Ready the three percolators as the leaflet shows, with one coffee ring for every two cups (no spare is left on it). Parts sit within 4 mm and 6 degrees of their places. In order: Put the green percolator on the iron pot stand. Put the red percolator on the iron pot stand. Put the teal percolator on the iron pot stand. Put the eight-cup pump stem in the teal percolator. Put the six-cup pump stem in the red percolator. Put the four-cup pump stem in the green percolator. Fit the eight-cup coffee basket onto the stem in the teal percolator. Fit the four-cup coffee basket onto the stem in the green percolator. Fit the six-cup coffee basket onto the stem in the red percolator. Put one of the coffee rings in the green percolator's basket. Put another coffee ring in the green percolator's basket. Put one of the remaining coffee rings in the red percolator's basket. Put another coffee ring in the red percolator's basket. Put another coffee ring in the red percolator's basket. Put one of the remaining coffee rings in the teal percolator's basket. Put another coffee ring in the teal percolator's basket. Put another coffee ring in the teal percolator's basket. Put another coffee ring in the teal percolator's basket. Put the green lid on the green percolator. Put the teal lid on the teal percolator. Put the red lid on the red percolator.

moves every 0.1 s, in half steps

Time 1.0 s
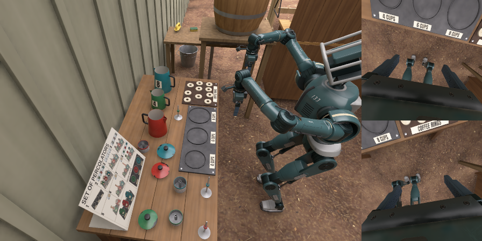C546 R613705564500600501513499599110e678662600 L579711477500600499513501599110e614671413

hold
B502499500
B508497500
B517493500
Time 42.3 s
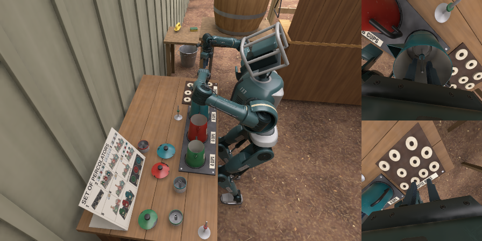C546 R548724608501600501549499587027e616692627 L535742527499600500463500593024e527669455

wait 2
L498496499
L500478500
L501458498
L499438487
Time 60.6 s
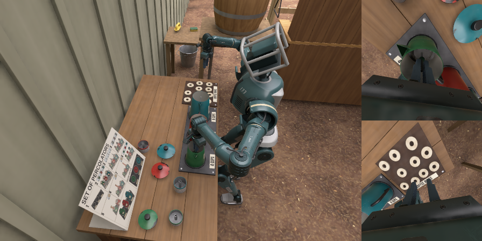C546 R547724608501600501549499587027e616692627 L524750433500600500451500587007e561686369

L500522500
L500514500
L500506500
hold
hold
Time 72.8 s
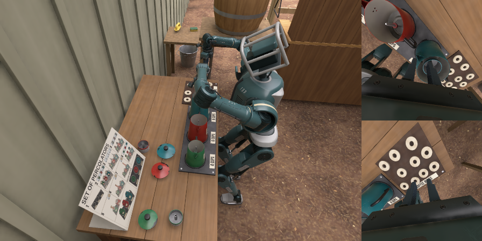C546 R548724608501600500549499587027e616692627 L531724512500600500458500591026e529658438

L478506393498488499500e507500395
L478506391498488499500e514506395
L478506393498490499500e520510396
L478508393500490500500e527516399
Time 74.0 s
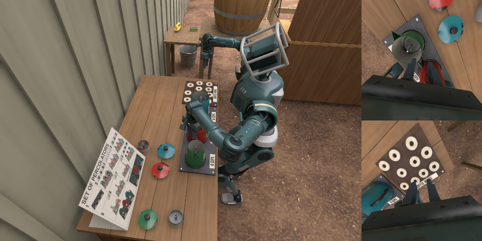C546 R548724608501600500549499587027e616692627 L516733440500600500436500577029e552673377

L478530398498488499500
L480532398500488500500
L480532398499490502500
L479532396497490501500
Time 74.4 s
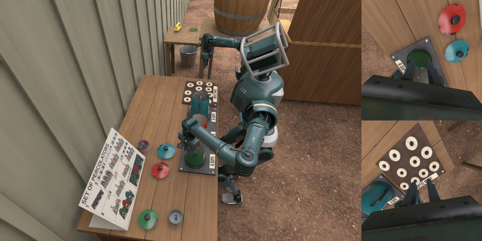C546 R548724608501600500549499587027e616692627 L512740421500600500430500572029e565682367

L477532395498488499500
L477532395500488500500
L480530398499490502500
L478530398497490501500
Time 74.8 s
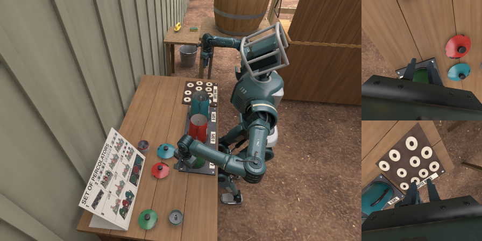C546 R548724608501600501549499587027e616692627 L507747395501600500424501565029e574688363

L478530398497490501500
L478532398500488500500e509504499
L478532398500488500500e504498500
L477530399499490502500
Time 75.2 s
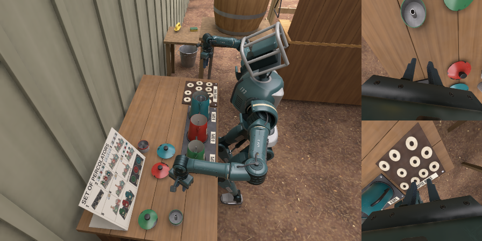C546 R548724607501600501549499587027e616692627 L503753376501600500420501559029e576689362

L478530398499490502500
L478530398499490502500
L478530402497490501500
L483524428498492499500
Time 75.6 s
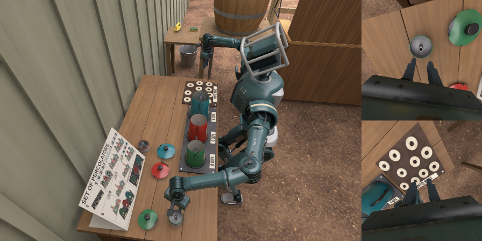C546 R548724607501600501549499587027e616692627 L498761352501600499415501552029e571690363

L487516449500494500500
L491506475
hold
hold
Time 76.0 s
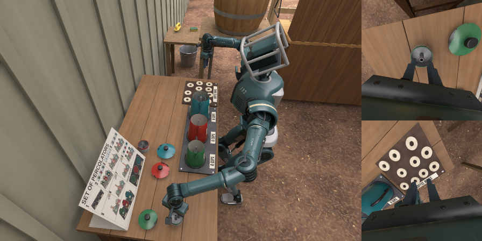C546 R548724608501600501549499587027e616692627 L497762347501600500414501551029e567690365

L500500500
L500504500
L499514502
L501526503
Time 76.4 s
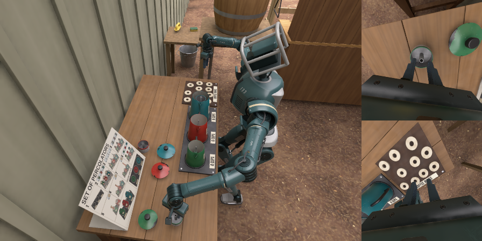C546 R548724608501600501549499587027e616692627 L497763347500600500414501551029e567690365

L501536503
L500540500
L500536500
L500526500
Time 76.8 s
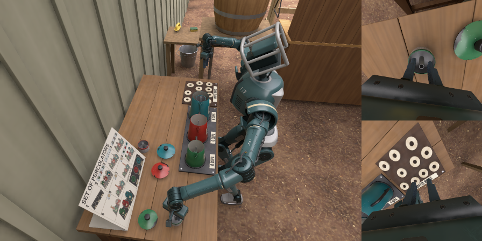C546 R547724608501600501549499587027e616692627 L497771347501600500414501551029e565692366

L500514500
hold
hold
L500498500499500502479
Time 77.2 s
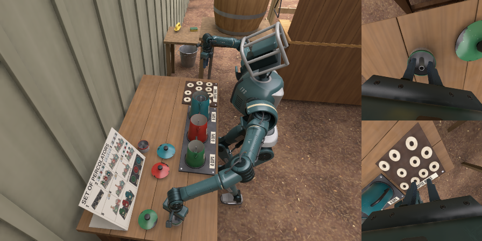C546 R548724608501600501549499587027e616692627 L497773347500600500414501551029e565693366

hold
L500500500
hold
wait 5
L500498500
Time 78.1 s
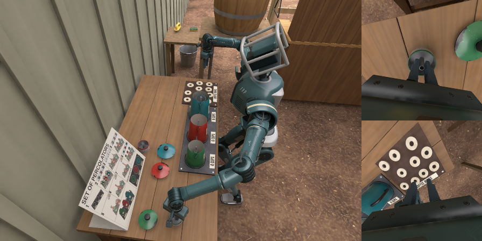C546 R548724608501600501549499587027e616692627 L497773347500600499414500551014e565693366

L500494500
L501480503
L502468510
L508458527
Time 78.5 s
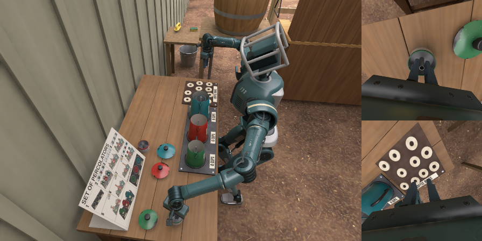C546 R547724608501600501549499587027e616692627 L497769348500600499414500551014e567692365

L515454547
L521452565
L524452577501500498500
L526450583
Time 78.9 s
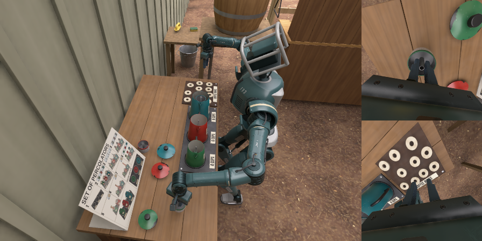C546 R548724608501600501549499587027e616692627 L501759361500600499414500551014e575691362

L528450583
L526448587
L526450587
L527452585
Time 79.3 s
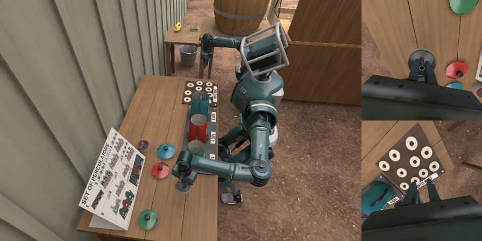C546 R548724608501600501549499587027e616692627 L507748379500600499414500551014e580691361

L527452585
L526454587
L528456590
L528460590
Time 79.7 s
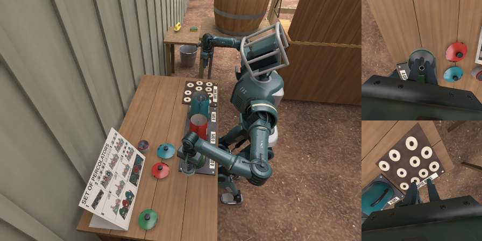C546 R548724608501600501549499587027e616692627 L512739395500600499414500551014e578689361

L529464592e469474513
L529472592e466468514
L525478586
L521488569
